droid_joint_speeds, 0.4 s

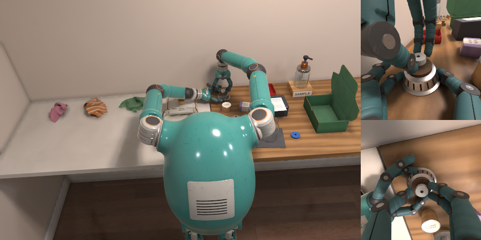R joints 115 36 -98 48 112 -81 130, 648 -135 58, -1 -1 -100, -12 -99 1, 29, tips 0 -24 145, 12 23 147, -12 22 147. L joints 104 27 -114 55 -134 -32 -45, 645 -130 19, 24 -92 -31, -97 -21 -14, 79, tips 0 41 146, 12 -69 147, -12 -40 147. Torso joints 432. Base. Camera -953 37 1216, 76 5 -65, 0 -100 -8

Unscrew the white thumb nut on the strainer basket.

[0.03, -0.02, -0.09, -0.03, 0.08, 0.03, 1.30, 0.77, 0.000, 0.000, 0.000, 0.000, 0.000, 0.000, 0.000, 0.000, 0.000, 0.00, 0.00, 0.00, 0.00, 0.00, 0.00, 0.00, 0.50, 0.000, 0.000, 0.000, 0.000, 0.000, 0.000, 0.000, 0.000, 0.000, 0.000, 0.000, 0.000, 0.000]
